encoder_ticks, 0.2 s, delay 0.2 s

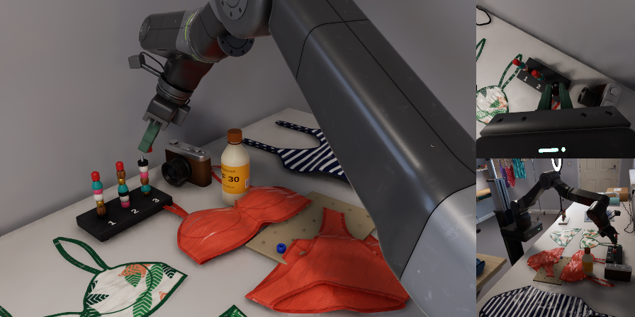R joints 9 68 31 26 64 118, 846 -95 149, 35 35 -87, 70 -71 0, 14. Torso joints 457. Base. Camera 77 274 526, 70 -55 -45, -62 -78 -1
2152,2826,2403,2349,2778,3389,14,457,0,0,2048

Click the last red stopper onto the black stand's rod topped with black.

2144,2836,2385,2345,2782,3400,0,457,0,0,2048
